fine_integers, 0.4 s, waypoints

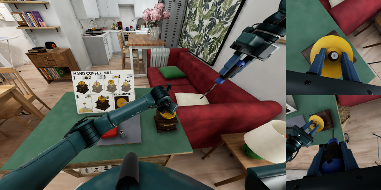R 412 -370 1236, 6 29 -96, -6 -96 -29, 33. L 460 -191 994, 35 -41 -84, -76 -66 1, 33. Base. Head -6 40. Camera 114 -9 1408, 76 -8 -64, -11 -99 0
41205,-36972,123646,-28460,923,-716,3264,45967,-19106,99381,25503,-11591,7420,3251,0,0,0,-1070,6996

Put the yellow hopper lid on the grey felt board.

41198,-36944,123703,-28512,812,-650,0,45972,-19079,100894,25553,-11650,7370,0,-14,-15,-1,-1100,6988
